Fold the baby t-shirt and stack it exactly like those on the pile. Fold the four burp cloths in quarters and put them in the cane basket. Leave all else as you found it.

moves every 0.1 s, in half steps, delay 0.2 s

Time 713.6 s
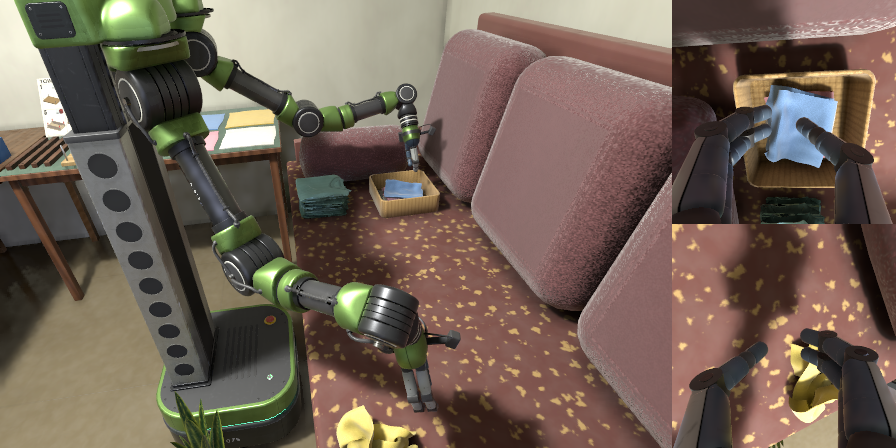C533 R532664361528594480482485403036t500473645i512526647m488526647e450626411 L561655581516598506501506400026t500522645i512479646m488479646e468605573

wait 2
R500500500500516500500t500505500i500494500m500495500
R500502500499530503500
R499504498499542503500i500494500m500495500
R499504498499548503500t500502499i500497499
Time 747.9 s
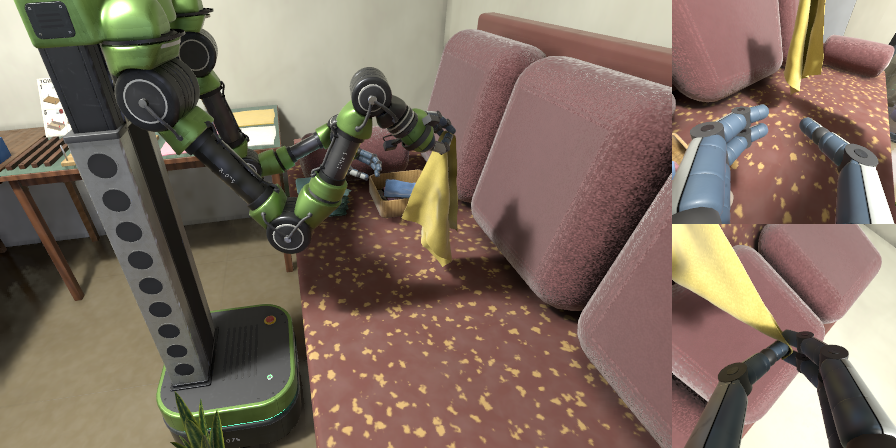C533 R556582462569535563473431567000t500496646i512505648m488503647e467623441 L518634525562531428424500434034t500526645i512475647m488475646e415640559

R498500496500510500500 L501500487499498498500
R500500491499520498500 L504502474498494496500
R501500488499528498500 L508502464496492495500
R502500486499532498500 L509502461496490495500
R501500487499532498500 L510502458495490494500
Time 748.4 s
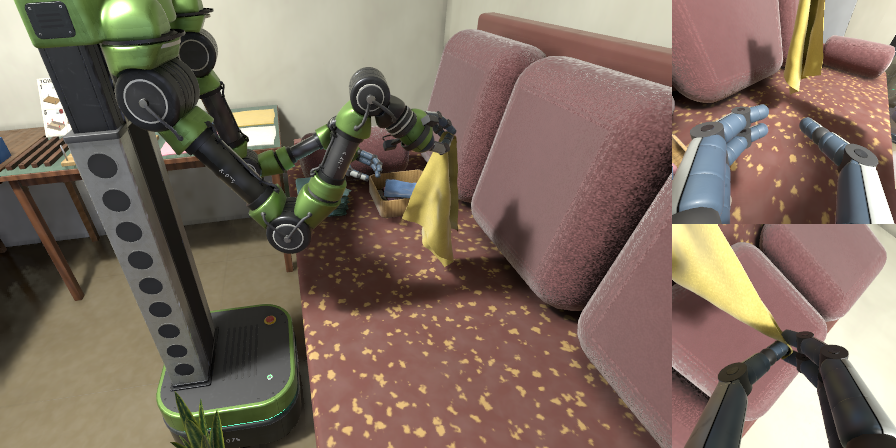C533 R556582461573535559477432569000t500496646i512505648m488503647e466624443 L519634522564530429426501433034t500526645i512475647m488475646e414640558

R502500486498532496500 L510504458495490494500
R502502486500532496500 L510504458495490494500
R502502486500532496500 L510504458493490494500
R502502486501532497500 L510502458494490496500
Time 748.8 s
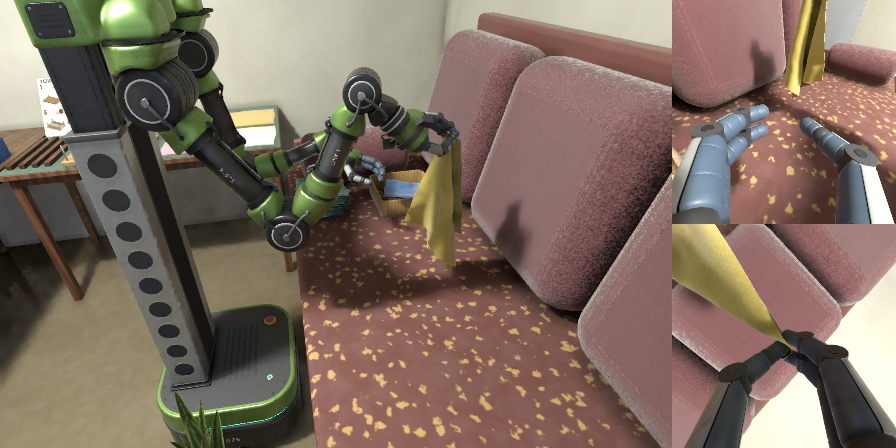C533 R557582458583534545489432573000t500496646i512505648m488503647e465625446 L521635515569526432429501429034t500526645i512475647m488475646e411640556

R502500486499532498500 L510502458493490494500
R502500486499534498500 L511502457495490494500
R502500486498534496500 L514506454495490494500
R502500486498534496500 L517506451495490494500
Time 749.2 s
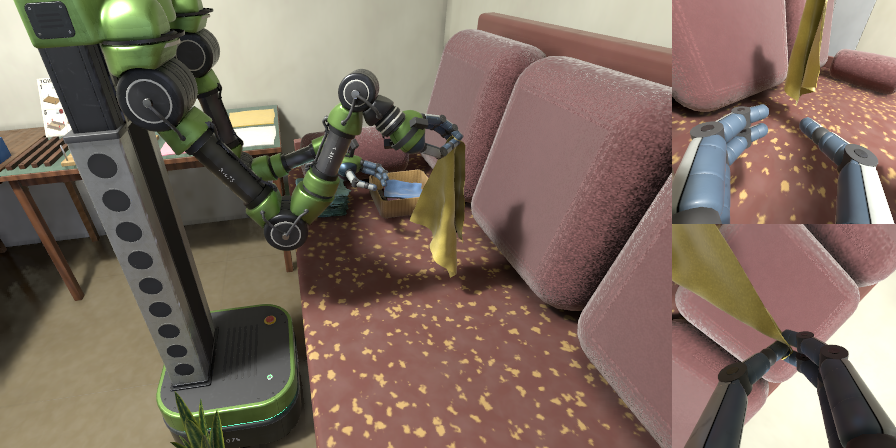C533 R558583455590533529501432574000t500496646i512506648m488503647e463626449 L523635509573522435433500425034t500526645i512475647m488475646e409641555

R502502486497534497500 L517508451495488494500
R503502488497534497500 L517506451497488493500
R502502486498534496500 L517508451498488495500
R503500488498534496500 L519508450496490495500
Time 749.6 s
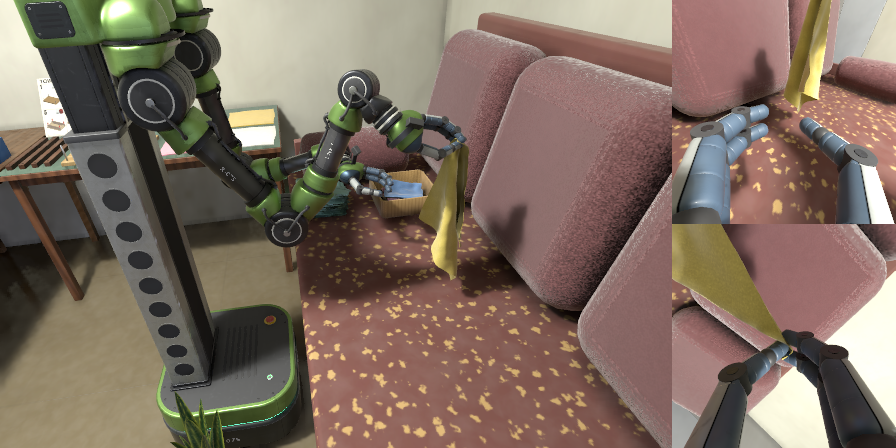C533 R559583452594532511514433573000t500496646i512506648m488503647e463626453 L526636501577517439438500421034t500526645i512475647m488475646e409641554

R502500486498534496500 L519506450495490494500
R505500487497534497500 L519506450495488494500
R503500488497532497500 L518506452495488494500
R502500490498524496500 L511504466
